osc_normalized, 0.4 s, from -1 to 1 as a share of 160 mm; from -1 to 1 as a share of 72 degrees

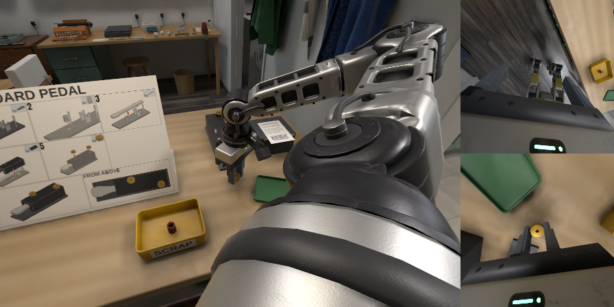R 267 -439 28, 1 0 -100, 12 99 0, 25. L 367 168 315, 0 0 -100, 0 -100 0, 110. Base. Head -61 40. Camera 82 -75 449, 37 -67 -64, -87 -49 0

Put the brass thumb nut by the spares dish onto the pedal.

[0.068, -0.061, 0.434, -0.001, 0.003, 0.138, 0.74, 0.000, 0.000, 0.000, 0.000, 0.000, 0.000, -1.00, 0.000, 0.000, 0.000, 0.000, 0.000]
